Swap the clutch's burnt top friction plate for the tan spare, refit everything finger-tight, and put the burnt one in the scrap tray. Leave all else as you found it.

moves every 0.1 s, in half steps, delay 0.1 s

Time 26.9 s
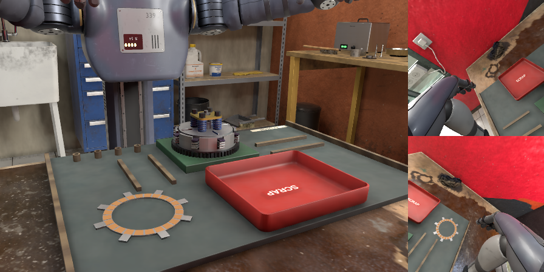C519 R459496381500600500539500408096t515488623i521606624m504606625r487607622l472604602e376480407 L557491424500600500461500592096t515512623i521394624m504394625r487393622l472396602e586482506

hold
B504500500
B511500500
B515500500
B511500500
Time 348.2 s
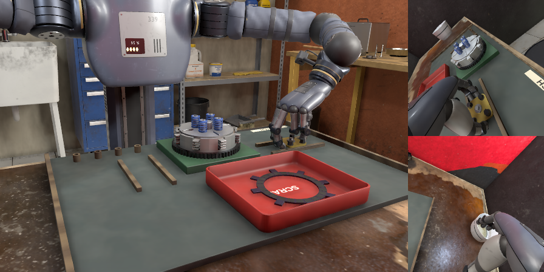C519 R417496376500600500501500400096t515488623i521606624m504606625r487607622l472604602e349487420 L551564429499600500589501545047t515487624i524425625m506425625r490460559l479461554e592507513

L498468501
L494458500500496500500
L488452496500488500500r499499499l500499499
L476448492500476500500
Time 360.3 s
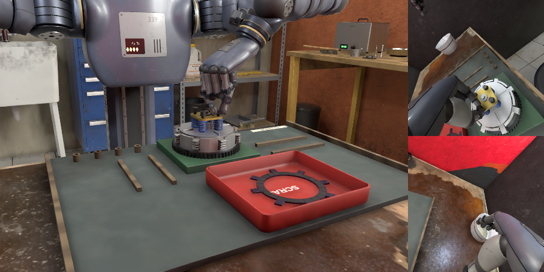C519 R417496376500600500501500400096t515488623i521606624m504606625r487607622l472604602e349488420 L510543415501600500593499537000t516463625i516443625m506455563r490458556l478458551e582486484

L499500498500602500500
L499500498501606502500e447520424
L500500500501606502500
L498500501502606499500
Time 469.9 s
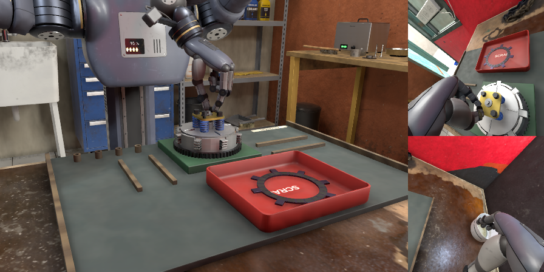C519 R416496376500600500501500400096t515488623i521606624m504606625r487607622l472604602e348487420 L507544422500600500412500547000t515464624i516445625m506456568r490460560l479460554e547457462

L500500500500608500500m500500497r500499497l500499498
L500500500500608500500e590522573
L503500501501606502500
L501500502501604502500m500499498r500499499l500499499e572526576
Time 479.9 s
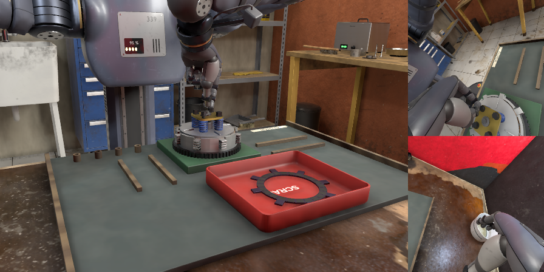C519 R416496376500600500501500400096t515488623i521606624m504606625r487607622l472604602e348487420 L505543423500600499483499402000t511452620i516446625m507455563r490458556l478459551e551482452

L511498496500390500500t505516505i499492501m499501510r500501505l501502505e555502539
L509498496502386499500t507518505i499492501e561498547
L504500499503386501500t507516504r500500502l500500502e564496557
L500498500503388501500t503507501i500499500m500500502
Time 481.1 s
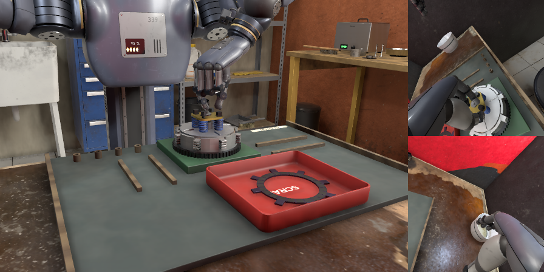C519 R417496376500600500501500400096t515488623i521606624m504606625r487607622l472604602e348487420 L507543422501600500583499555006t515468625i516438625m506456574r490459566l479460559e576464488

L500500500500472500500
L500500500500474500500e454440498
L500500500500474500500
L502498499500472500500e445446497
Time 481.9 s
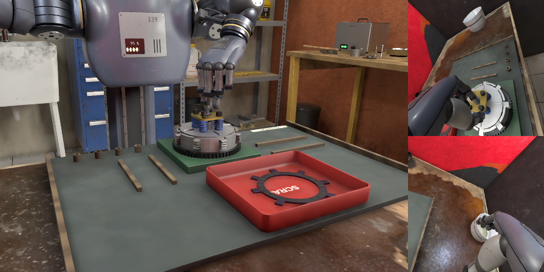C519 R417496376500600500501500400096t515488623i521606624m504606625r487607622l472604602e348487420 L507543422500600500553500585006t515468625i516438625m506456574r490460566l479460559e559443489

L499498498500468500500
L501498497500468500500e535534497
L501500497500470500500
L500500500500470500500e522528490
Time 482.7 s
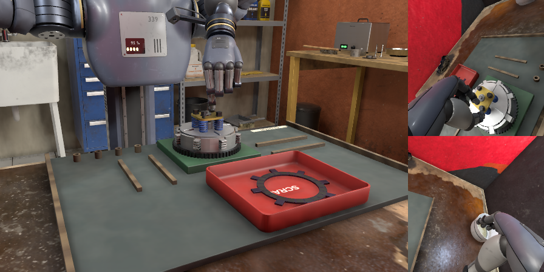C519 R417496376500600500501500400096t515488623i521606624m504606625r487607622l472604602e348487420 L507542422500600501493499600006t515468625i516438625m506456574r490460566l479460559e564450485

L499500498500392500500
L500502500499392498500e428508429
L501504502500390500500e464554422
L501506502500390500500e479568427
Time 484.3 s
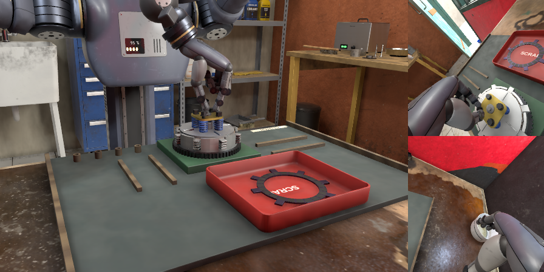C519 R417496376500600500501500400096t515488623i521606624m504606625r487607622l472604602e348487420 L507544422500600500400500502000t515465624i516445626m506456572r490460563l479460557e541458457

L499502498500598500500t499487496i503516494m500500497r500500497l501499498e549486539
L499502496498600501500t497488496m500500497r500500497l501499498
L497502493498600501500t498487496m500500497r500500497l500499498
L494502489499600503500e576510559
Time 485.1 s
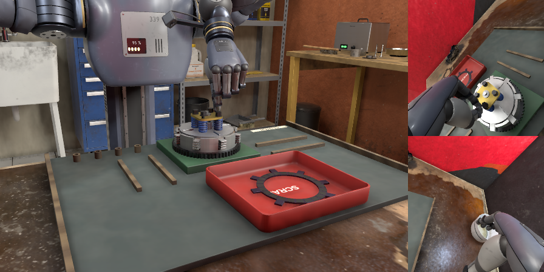C519 R418496376500600500501500400096t515488623i521606624m504606625r487607622l472604602e349487420 L510544423502600501492500600000t515459622i517449625m506456565r490459557l478459552e568459480

L471500498501584504500i502512495r499499499e518500532
L481502501501566502500t502490496m500499499r499499499e503490520
L482502505500558504500i502512495r499498499e508506510
R499498503 L488502509501556504500e530546506
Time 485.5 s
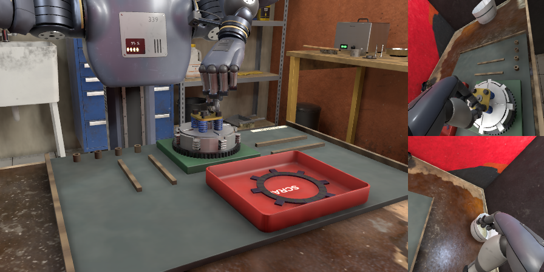C519 R416496376500600500500500400096t515488623i521606624m504606625r487607622l472604602e348487420 L508544421502600500548499588000t513459623i517449625m506455563r490458556l478458551e574460489

L491502510501558502500e543582501
R501500502 L493502511501558502500e542600497
R501500502 L493502511503560501500e530598489
L496504512503562501500e516590481
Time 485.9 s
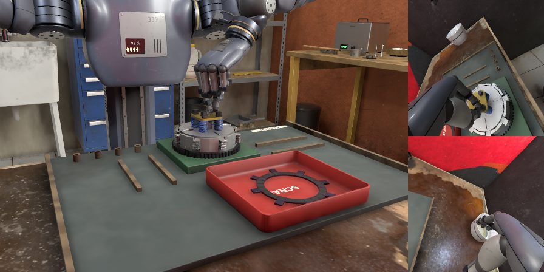C519 R417496376500600500500500400096t515488623i521606624m504606625r487607622l472604602e348487420 L507544421501600499580500560000t513458622i516448626m506455563r489457556l478458551e581474489

L496504512503562501500t503492498
L497504514504564500500
L497504514504564500500
L497504514504564500500
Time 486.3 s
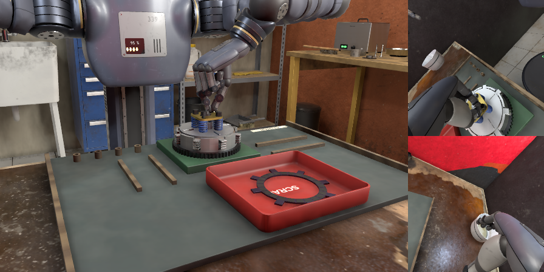C519 R417496375500600500500500400096t515488623i521606624m504606625r487607622l472604602e348487420 L507543420501600498597500523000t514457622i516447626m506455563r489457556l478458551e582488483

R500496504 L499504515504566499500t503492497i503516494e474518454
L501504515504566499500e473508457
R500496504 L501504515504564499500t502495498i502513495e471510458
L504504516504544499500t502499500i502509497m500500502r500500502l501501501e478506470
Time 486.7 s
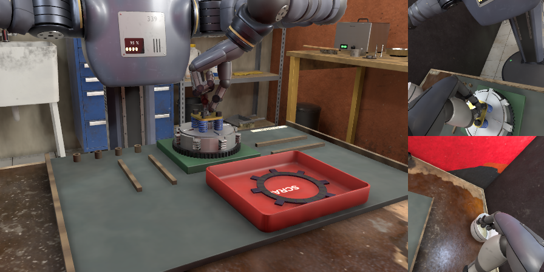C519 R416496375500600500500500400096t515488623i521606624m504606625r487607622l472604602e348487420 L506543420500600498595499470000t514457622i517447626m506455563r489457556l478458551e577492474

R502498506 Lm500501503r500501503l501501502
Lm500501504l501501503
Lt502496499i502509497r500501502
Lt502495498i502510496
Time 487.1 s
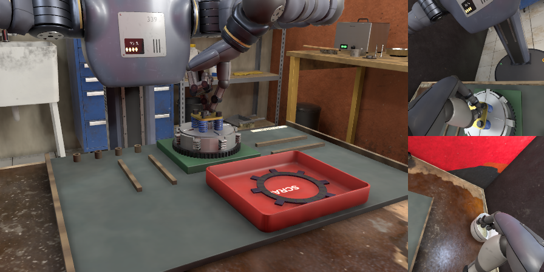C519 R416496375500600500501500400096t515488623i521606624m504606625r487607622l472604602e348487420 L505544420500600498590499457000t514459623i516448626m506456566r490458559l479459553e574493470

L508500514t502494498i502512496
L508496516m500500499r500500499
L508492516t501497499i501508497m500500501r500500501
L508488514t501504501i500500499m500500504r500500502l501501502
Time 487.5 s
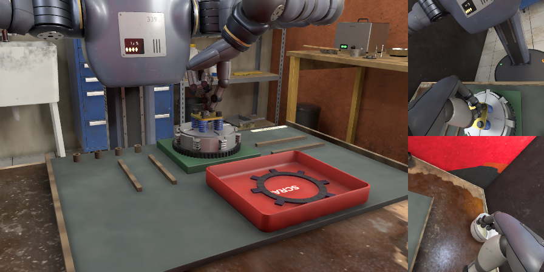C519 R416496375500600500501500400096t515488623i521606624m504606625r487607622l472604602e348487420 L505543421500600499590499457000t514458623i516448626m506456567r490458559l479459554e574493470

L507474506502490499500t501508501i499491500m500500506r500500504l500501504
L501454497503476501500t501507501i498487501m500500506r500500504
L497462493500448500500r500500502l500500503e518472532
R498500501 L494484489500422500500i499494500r500500502e530472551
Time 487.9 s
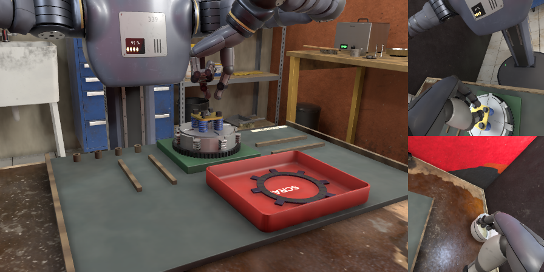C519 R417496376500600500501500400096t515488623i521606624m504606625r487607622l472604602e348487420 L506536422500600500595500470003t515467624i516442626m506456573r490458563l478460557e575490472

L496496491500410500500e530472555
L498500488500406500500l500500501e522462552
L498500488499410503500r500501501e513454546
L496500491499418503500l500501501e501440536
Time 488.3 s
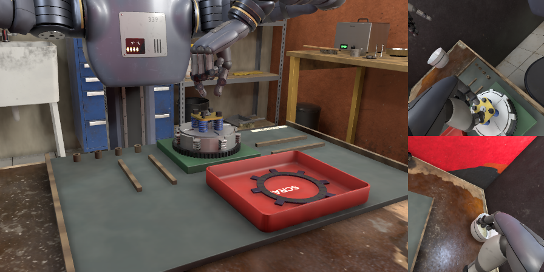C519 R417496376500600500501500400096t515488623i521606624m504606625r487607622l472604602e348487420 L506535419501600501593499537006t515468625i515439626m506456574r490458565l478460559e581483483

L495500493500424500500r500501501e487430522
L497498493500430500500e476430511
L496498491500432500500e470436501
L497500493500430500500e476464488
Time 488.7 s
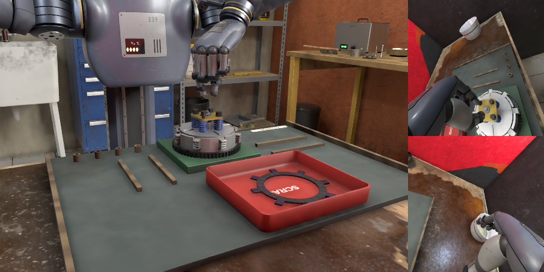C519 R416496376500600500501500400096t515488623i521606624m504606625r487607622l472604602e348487420 L505535417500600500559499581006t515468625i515439626m506456574r490460566l478461560e578469488

L497502493500426500500e487504471
L498500490498422501500e483518455
R502500499 L497500486498414501500
L495500487500408500500
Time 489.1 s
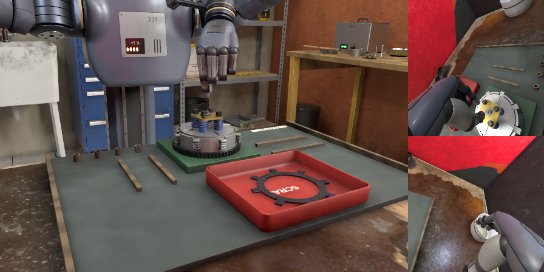C519 R417496376500600500501500400096t515488623i521606624m504606625r487607622l472604602e348487420 L504535416500600500514500599006t515468625i515439626m506456574r490460566l478461560e574466482

L493498488500406500500e423466433
L495498487500404500500e415468434
L498500488500404500500e414480437
L498504488500408500500e419492443
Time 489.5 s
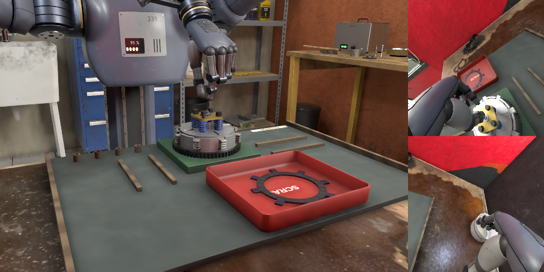C519 R416496376500600500501500400096t515488623i521606624m504606625r487607622l472604602e348487420 L503535413499600500439500579006t515468625i515439626m506456574r490460566l478461560e559461468

L497516493502424499500
L498526494502444499500
L499520498500470500500
L500508500
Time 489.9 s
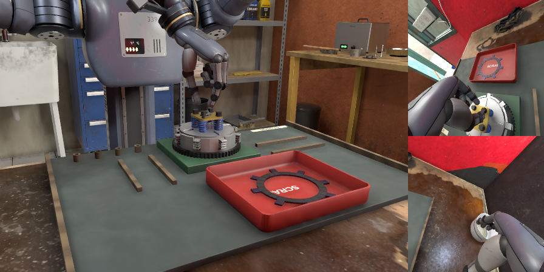C519 R416496376500600500501500400096t515488623i521606624m504606625r487607622l472604602e348487420 L503539411500600500408500539006t515468625i515439626m506456574r490460566l478461560e546461458

hold
hold
L500500500500484500500
L500502500500468500500
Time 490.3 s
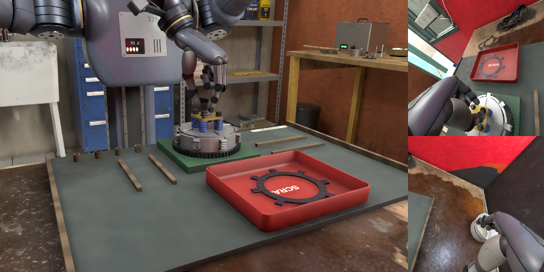C519 R417496376500600500501500400096t515488623i521606624m504606625r487607622l472604602e348487420 L503539411500600500407500537006t515468625i515439626m506456574r490460566l478461560e545462457

L499502498500462500500
L500502500500462500500
L500502500500462500500e479504489
L500504500500466500500
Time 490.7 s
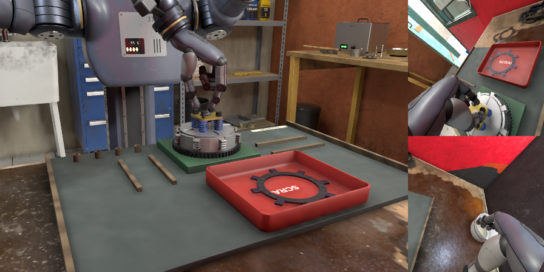C519 R416496376500600500501500400096t515488623i521606624m504606625r487607622l472604602e348487420 L503540411500600500401500512006t515468625i515439626m506456574r490460566l478461560e541464454

L500512500500478500500
L500522500500490500500
L503516501
hold
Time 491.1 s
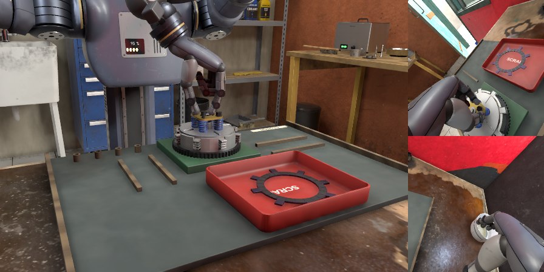C519 R417496376500600500501500400096t515488623i521606624m504606625r487607622l472604602e348487420 L503543411500600500400500494006t515468625i515439626m506456574r490460566l478461560e538466452

L500500500
Lt500495500i501505500
hold
Lt500495500i501506500
Lt500500499i501506500
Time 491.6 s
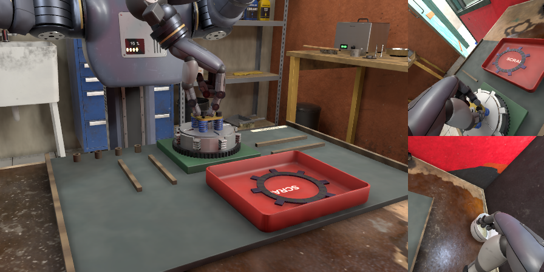C519 R417496376500600500501500400096t515488623i521606624m504606625r487607622l472604602e348487420 L503543411500600500400500494002t515466625i516442626m506456574r490460566l478461560e538466452

Lt500496499i500503499
Lt501490497i501508497m500500499r500500499l501500499
Lt501484495i502512494m500500497r500500497l501499497
Lt501484494i502514494
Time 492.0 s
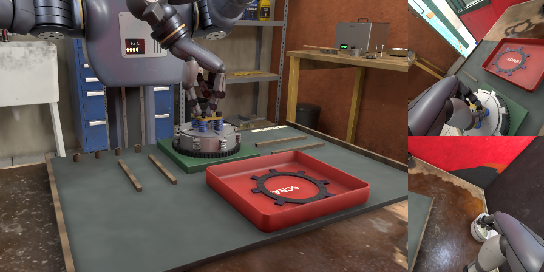C519 R417496376500600500501500400096t515488623i521606624m504606625r487607622l472604602e348487420 L503543411500600500400500494000t515465625i516444626m506456574r490460566l478461560e538466452

Lt501484495m500500497r500500497
Lm500500497r500500497l501500498
Lm500500497l501500498
Lm500500497r500500497l500500498
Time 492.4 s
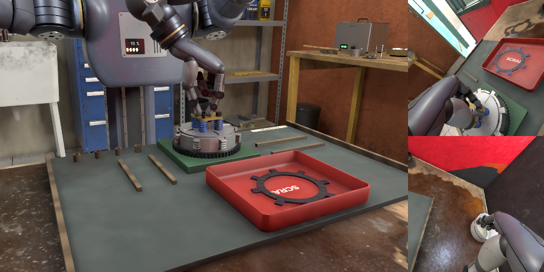C519 R417496376500600500501500400096t515488623i521606624m504606625r487607622l472604602e348487420 L503543411500600500400500494000t515464624i516444625m506456570r490460562l479460556e538466452

Lm500500497r500500497l500500498
L501500502500506500500
L500500500500542500500m500500497r500499497l500499498
L500500500500582500500
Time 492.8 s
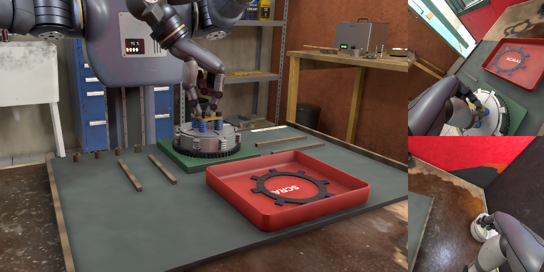C519 R416496376500600500501500400096t515488623i521606624m504606625r487607622l472604602e348487420 L503543411500600500400500496000t515464624i516444625m506456567r490460559l479460554e538466452

L503500501500600500500e555480537
L502500499500604500500t502485495m500499498r500499499l500499498
L500500500500604500500
L502500499500602500500e580504557
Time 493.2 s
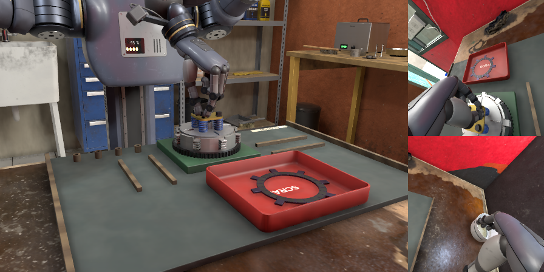C519 R416496376500600500501500400096t515488623i521606624m504606625r487607622l472604602e348487420 L502543411500600500421500561000t515464625i516444625m506455565r490459557l478459552e549463459

L502500499500602500500m500500499r499499499
L503500501500602500500e575520563
L502500499500596500500
L502500499500590500500e544512548
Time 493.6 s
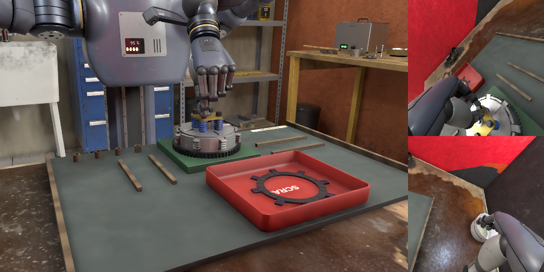C519 R416496376500600500501500400096t515488623i521606624m504606625r487607622l472604602e348487420 L502543411500600501487499599000t516464625i516444625m507455563r490458556l478459551e566466472

L503500501501580502500e529504538
L502500499501568502500
L501500497499562503500
L501500497499564503500e529560504
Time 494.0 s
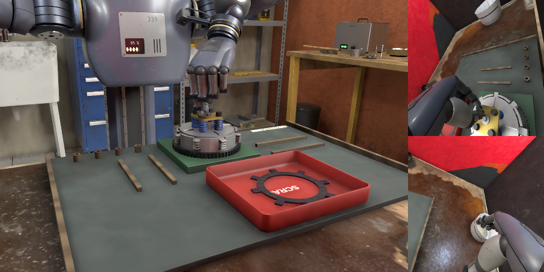C519 R416496376500600500501500400096t515488623i521606624m504606625r487607622l472604602e348487420 L502543411501600501547499588000t516463624i516444625m507455563r489457556l478458551e573468479

L501500497501566502500t498486495r500499500e529590493
L502500499503568501500e522606485
L501500497502574499500e507612474
L503502497500586500500
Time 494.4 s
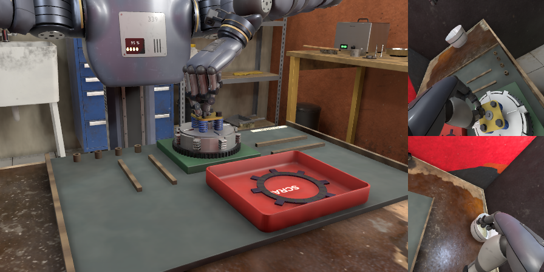C519 R417496376500600500501500400096t515488623i521606624m504606625r487607622l472604602e348487420 L502543411501600500583500555000t518462624i516445625m507455563r490457556l478458551e579485478

L503500497501598502500t495487495
L503500497503604501500
L502500495502604499500
L500500496502604499500e430506428
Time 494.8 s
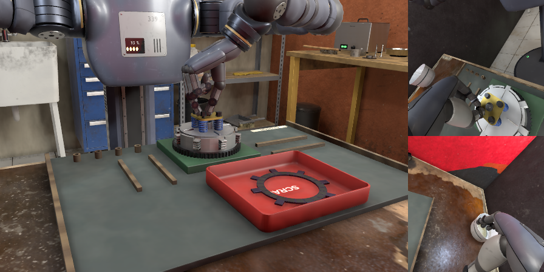C519 R417496376500600500501500400096t515488623i521606624m504606625r487607622l472604602e348487420 L502543412500600500599500487000t518462624i516444625m507455563r490457556l478458551e573499468

L499500496502604499500e424490435
L499500496502604499500
L497500497502604499500e423466448
L497500497502604499500t496488495i503515494e424438458
